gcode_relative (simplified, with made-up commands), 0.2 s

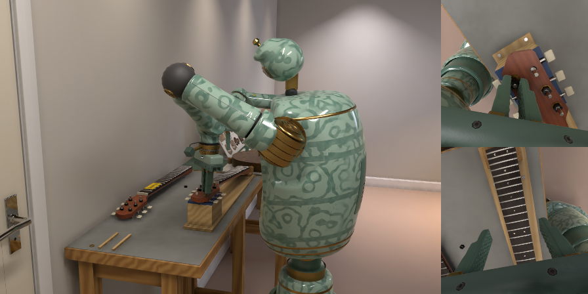R 339 -470 162, 0 0 -100, -100 1 0, 70. L 331 25 133, 5 4 -100, 71 -70 1, 12. Base. Camera -90 1447 606, 25 -94 -22, -97 -26 1

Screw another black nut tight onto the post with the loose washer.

T2 G91 G1 X1.1 Y-0.4 Z-2.5 A0.0 B0.0 C0.0 S0.0
